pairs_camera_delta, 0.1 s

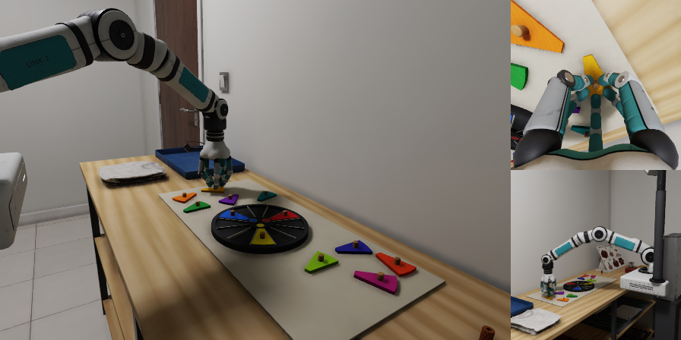R -139 42 1083, -3 96 28, 86 -12 49, 24, tips 0 -20 147, 19 -6 147, 12 16 147, -12 16 147, -19 -6 147. Base. Camera 386, 3 -96 -28

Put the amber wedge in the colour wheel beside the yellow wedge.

position x=-1 y=+8 z=+3 rotation rx=+0.1 ry=+0.0 rz=+0.0 grip=-10 thumb thumb_x=+0 thumb_y=+5 thumb_z=+0 index index_x=-6 index_y=+2 index_z=+0 middle middle_x=-3 middle_y=-4 middle_z=+0 ring ring_x=+4 ring_y=-5 ring_z=-1 little little_x=+6 little_y=+2 little_z=+0 | base forward=+0 left=+0 turn_left=+0.0
